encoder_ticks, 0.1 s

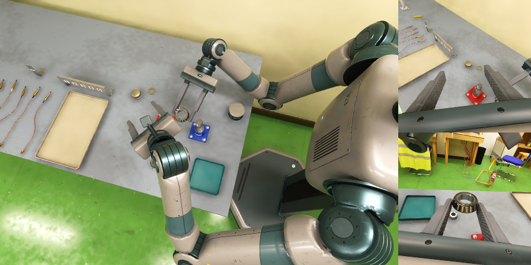R joints 20 2 -3 114 67 -98 133, 554 -3 189, 15 89 -43, 99 -15 4, 55. L joints 41 25 -26 128 -137 90 29, 644 88 306, 64 -50 -58, -51 -85 17, 86. Torso joints 765. Camera 370 320 1000, 12 -32 -94, -94 -34 0
2279,2073,2015,3347,2805,935,3562,55,2519,2328,1754,3502,493,3070,2373,86,765

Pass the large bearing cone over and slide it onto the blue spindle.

2234,2133,2013,3333,2944,934,3507,45,2518,2328,1754,3502,493,3069,2372,86,765
